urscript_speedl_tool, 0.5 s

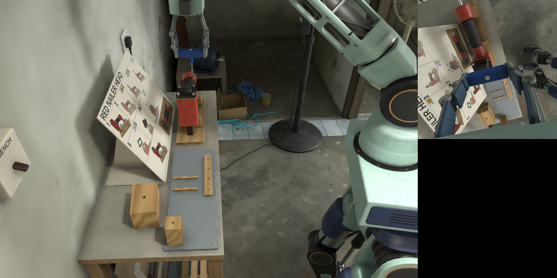R -76 460 991, 0 100 0, 100 0 -6, 75. Base. Camera 783, -3 64 77, 100 4 0

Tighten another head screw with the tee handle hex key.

speedl(in_tool([-0.001, 0.002, 0.002, 0.01, 0.00, 2.22]), a=5)
rq_move(135)
set_base([0.000, 0.000, 0.000])
